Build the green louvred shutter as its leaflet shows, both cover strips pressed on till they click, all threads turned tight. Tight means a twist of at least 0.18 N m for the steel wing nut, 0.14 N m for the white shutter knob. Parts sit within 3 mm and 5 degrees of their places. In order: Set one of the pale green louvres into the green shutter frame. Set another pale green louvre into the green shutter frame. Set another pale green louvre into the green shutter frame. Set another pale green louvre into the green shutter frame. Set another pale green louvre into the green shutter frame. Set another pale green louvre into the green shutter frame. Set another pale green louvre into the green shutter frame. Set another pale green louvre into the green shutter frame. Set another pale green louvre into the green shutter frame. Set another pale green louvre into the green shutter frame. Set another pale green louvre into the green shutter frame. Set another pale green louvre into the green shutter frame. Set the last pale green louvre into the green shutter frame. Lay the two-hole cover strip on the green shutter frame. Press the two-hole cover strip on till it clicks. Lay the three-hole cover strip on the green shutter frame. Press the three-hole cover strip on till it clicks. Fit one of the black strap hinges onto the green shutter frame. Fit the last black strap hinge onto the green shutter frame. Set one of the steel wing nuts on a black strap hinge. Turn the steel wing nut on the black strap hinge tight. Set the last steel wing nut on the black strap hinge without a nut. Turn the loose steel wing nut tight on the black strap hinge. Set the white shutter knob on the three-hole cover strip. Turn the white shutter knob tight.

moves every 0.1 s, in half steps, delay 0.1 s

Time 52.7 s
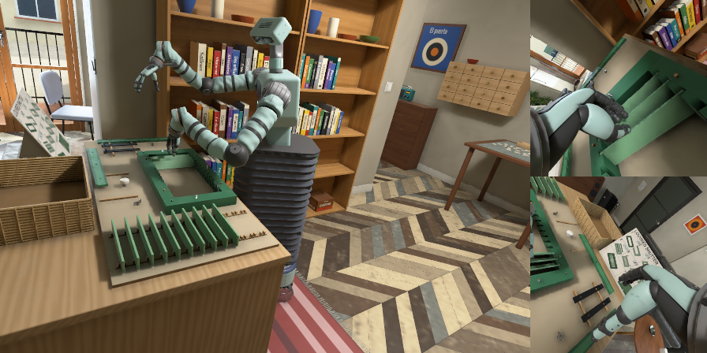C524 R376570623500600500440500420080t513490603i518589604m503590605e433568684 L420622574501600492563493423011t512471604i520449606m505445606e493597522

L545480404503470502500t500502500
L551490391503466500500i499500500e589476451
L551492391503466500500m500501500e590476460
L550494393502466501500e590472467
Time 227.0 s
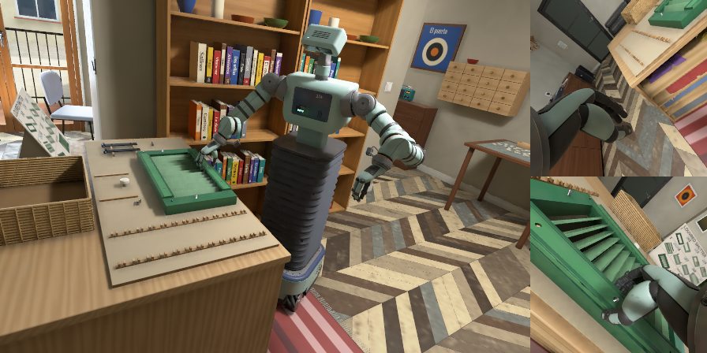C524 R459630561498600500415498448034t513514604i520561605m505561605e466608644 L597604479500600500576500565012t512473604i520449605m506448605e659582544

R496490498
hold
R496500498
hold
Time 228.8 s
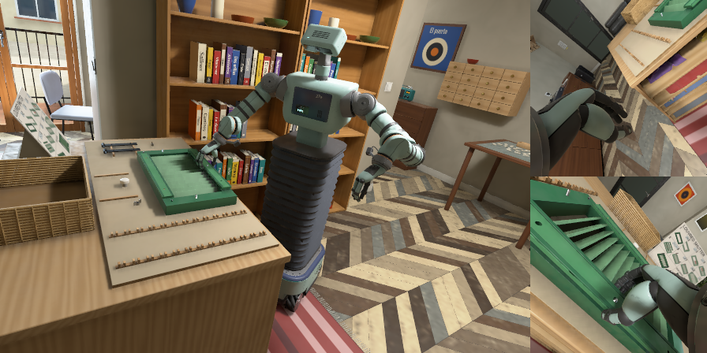C524 R459630561498600500414498449034t512514604i520561605m505561605e467608644 L597604479500600500576500565012t512473604i520449605m506448605e659582544

R496514498
R496514498
hold
hold
R496502498
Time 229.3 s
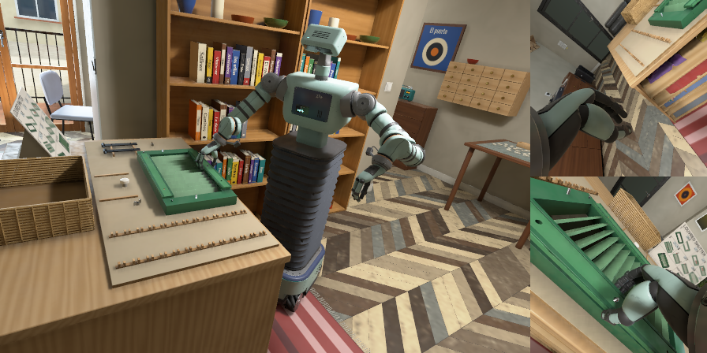C524 R459630561498600500414498449034t512514604i520561605m505561605e467608644 L597604479500600500576500565012t512473604i520449605m506448605e659582544

R496496498
R497492497
R497490497
R497494500
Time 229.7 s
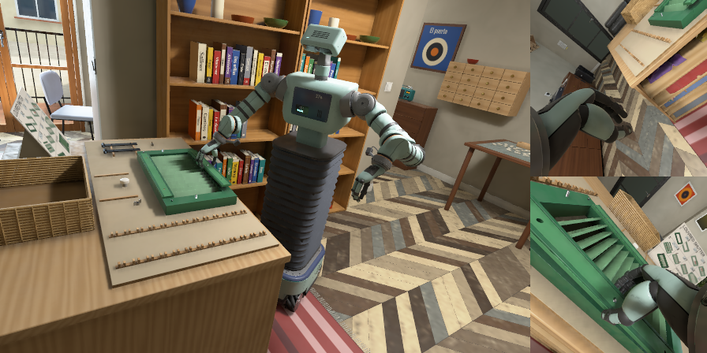C524 R459628561498600501414499449034t512514604i520561605m505561605e467608644 L597604479500600500576500565012t512473604i520449605m506448605e659582544

hold
hold
Rm500490496
hold
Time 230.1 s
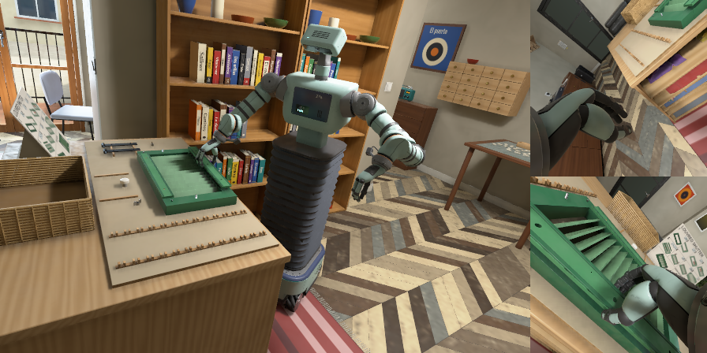C524 R459627561498600501414498449034t512514604i520561605m505561605e467608644 L597604479500600500576500565012t512473604i520449605m506448605e659582544

hold
R497508497500498500500
R497510497
R499512498501500502500e505502493
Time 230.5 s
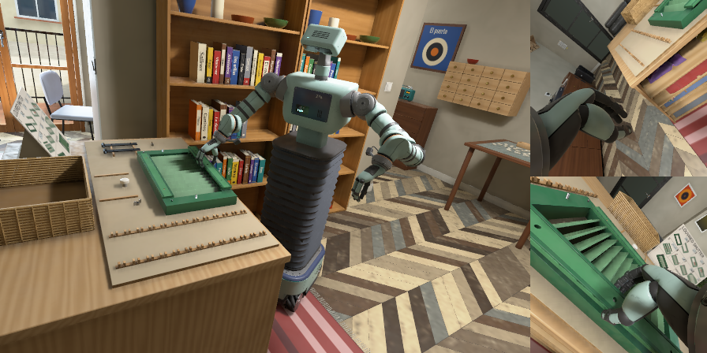C524 R459628561498600500414498448034t512514604i520561605m505561605e467608644 L597604479500600500576500565012t512473604i520449605m506448605e659582544

R497512500e506504495
R496510498
R496510498499498498500
R496510498499500498500
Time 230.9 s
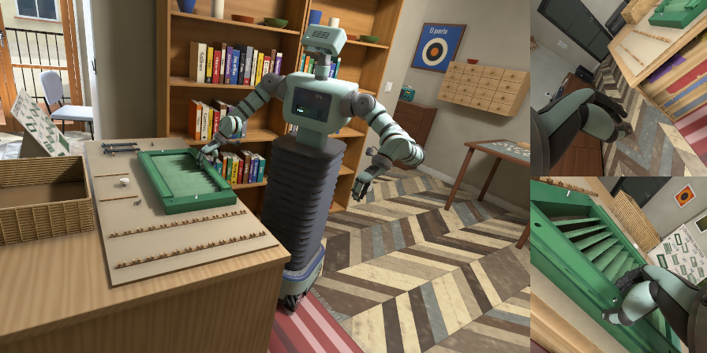C524 R459629561497600500415498448034t512514604i520561605m505561605e466608644 L597604479500600500576500565012t512473604i520449605m506448605e659582544

R497510497500502500500
R499510498
R499510498
R497512497
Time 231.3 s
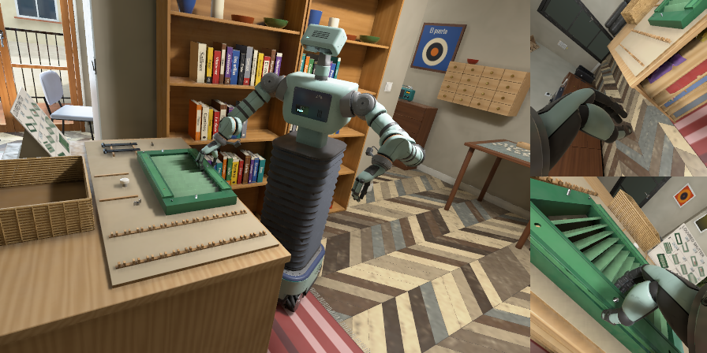C524 R459630561497600500414497449034t512514604i520561605m505561605e466608644 L597604479500600500576500565012t512473604i520449605m506448605e659582544

R496512498t503521496
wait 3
Rt501511499i500496500m500495499
Rt500500499i500500501m500499500
Rt500499500i500501500m500501500
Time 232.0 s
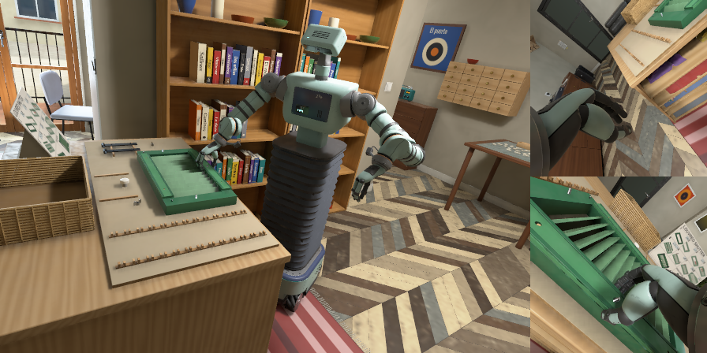C524 R459631561497600500414498449035t513513605i520561606m505561604e466608644 L597604479500600500576500565012t512473604i520449605m506448605e659582544

Rt500499500i500502499m500502500
Rt500499500i500502499m500503500
Rt500498500i500503500m500504501
Rt501494500i500508500m500510501
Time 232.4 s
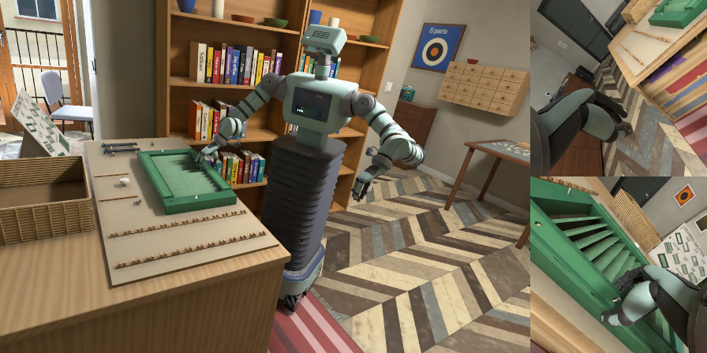C524 R459631561497600500414497449039t512511604i520564605m505562604e466608644 L597604479500600500576500565012t512473604i520449605m506448605e659582544

Rt501495500m500512501
Rt500497500m500512501
R496508498m500510501
Rt500501500
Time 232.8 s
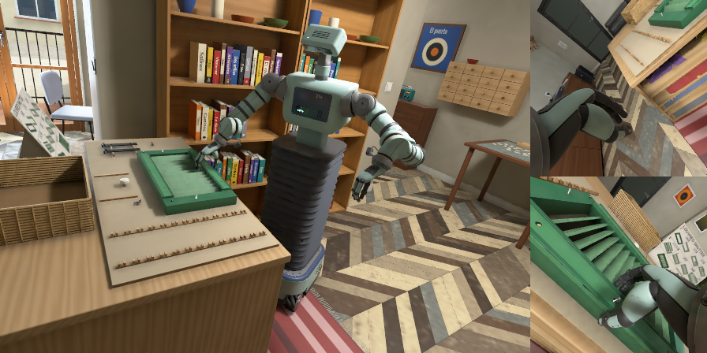C524 R459631561497600500414497449053t513506605i520571605m505572604e466608644 L597604479500600500576500565012t512473604i520449605m506448605e659582544

hold
R496498498
R496478498m501502501
R501470510m500497500
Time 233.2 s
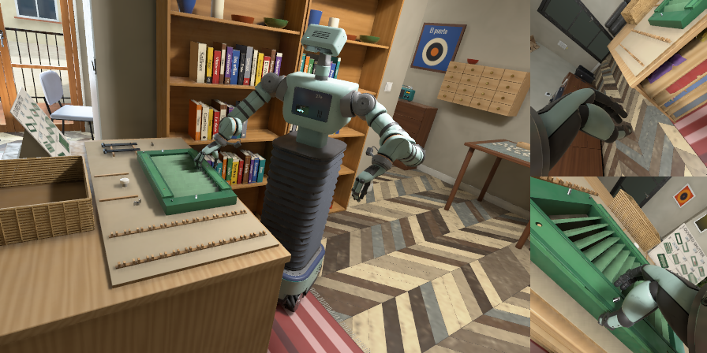C524 R459629561497600500414497449055t513507604i520571605m505577605e466608644 L597604479500600500576500565012t512473604i520449605m506448605e659582544

R510482531500500497500m500495500
R515500540500500494500m500495500e517520523
R514514538
R508524525500500497500
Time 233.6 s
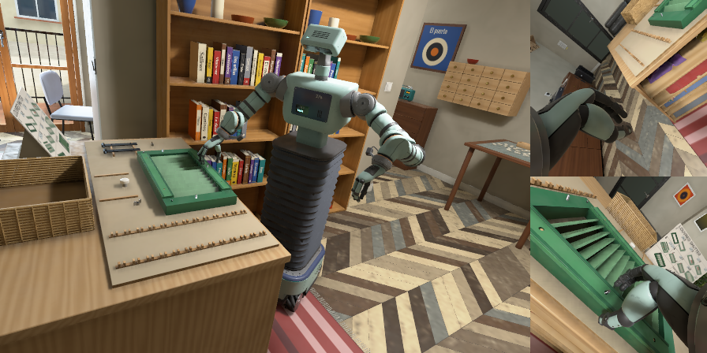C524 R462625567499600500414499449052t513507604i520571605m505573605e467610648 L597604479500600500576500565012t512473604i520449605m506448605e659582544

R501528510
R497530500
R497530497
R497532500i500501501
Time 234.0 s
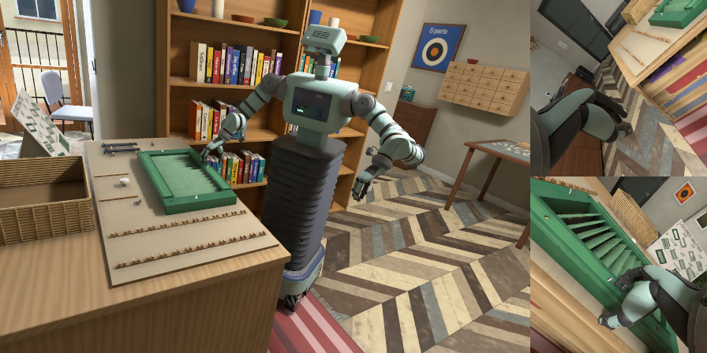C524 R463628570498600499414498449051t513507604i520571605m505572604e468611652 L597604480500600500576500565012t512473604i520449605m506448605e659582544

R496532498
hold
hold
R496512498i501501501m500499502
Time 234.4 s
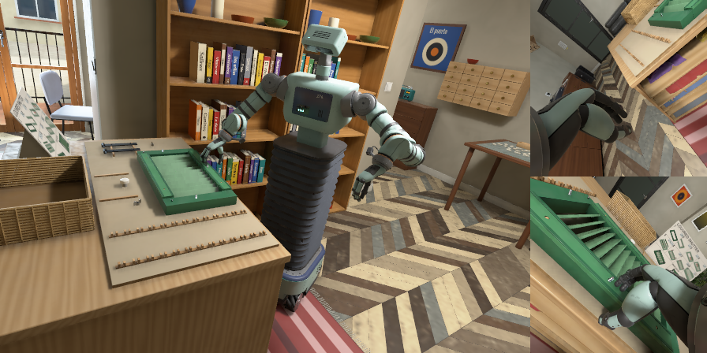C524 R463628570497600498414496449052t513507604i520571605m505572604e467610653 L597604480500600500576500565012t512473604i520449605m506448605e658582543

R496492498
R495466497e518508469
R499446498e522508461
R500454500i500499499m500500499
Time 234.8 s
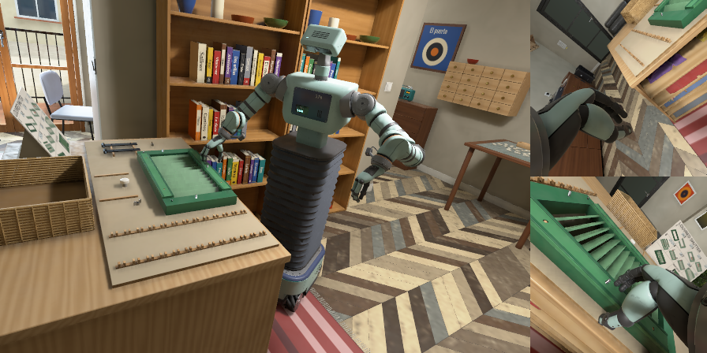C524 R463622570500600499414499449052t513507604i521572606m505571606e469611649 L596604479501600500576499565012t512473604i520449605m506448605e659582544

R497470500
R494490500
R495504497
hold
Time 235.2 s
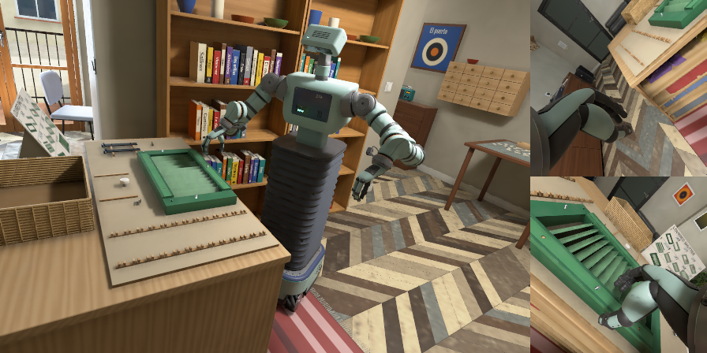C524 R463616570500600500414500449051t513507604i520571605m505571605e470611646 L597604479500600500576500565012t512473604i520449605m506448605e659582544

hold
B501500499
B506498492
B517495480
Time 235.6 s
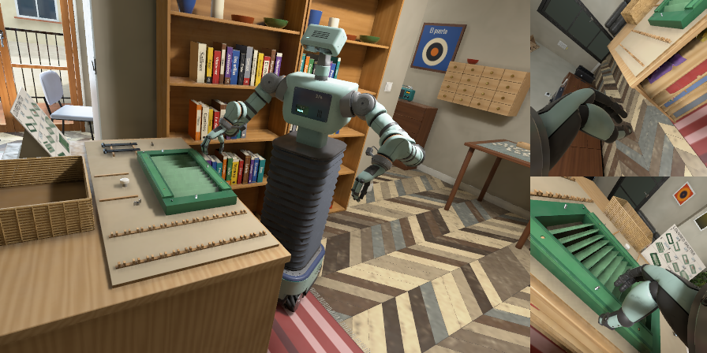C524 R463615571500600500414500449051t513507604i520571605m505571605e469611646 L596604479500600500576500564012t512473604i520449605m506448605e657582542

B529492466
B539488453
B548484442
R491512497 B554482435
